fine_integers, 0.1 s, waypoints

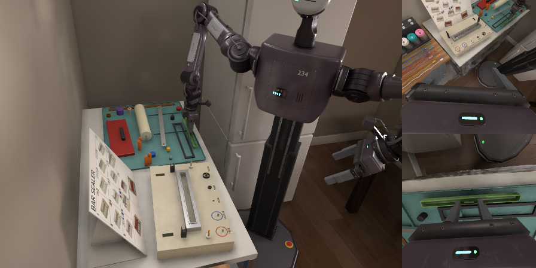R 32 -463 929, -5 -5 -100, 72 69 -6, 40. L 469 218 1288, -2 -67 -74, -100 3 0, 110. Base. Camera 1234 160 1830, -75 -34 -57, -46 89 6
3245,-46289,92920,-12253,-28659,936,4002,46897,21764,128776,17594,-18138,6809,11000,0,0,0

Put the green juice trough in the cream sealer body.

3220,-46337,92066,-12266,-28662,956,4002,46843,21722,128803,17594,-18144,6808,11000,16,-4,-4
